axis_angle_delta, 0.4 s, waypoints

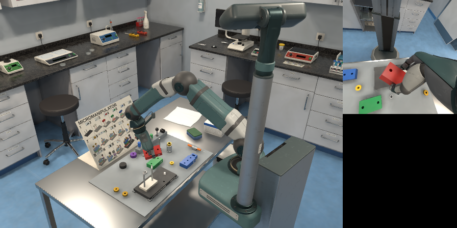R 541 91 193, 16 -44 -88, -84 41 -36, 30, tips 14 16 124, 15 76 126, 6 45 62. Base. Camera -471 875 1125, 65 -58 -49, -67 -74 0

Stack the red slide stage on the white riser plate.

position: -2.6 4.5 -0.5; rotation: 0.26 0.42 0.87 32.8; gripper: 1.4; thumb: 0.1 1.0 -0.2; index: 0.1 -1.2 -0.1; middle: 0.0 -0.1 0.1
base: 0.0 0.0 0.0
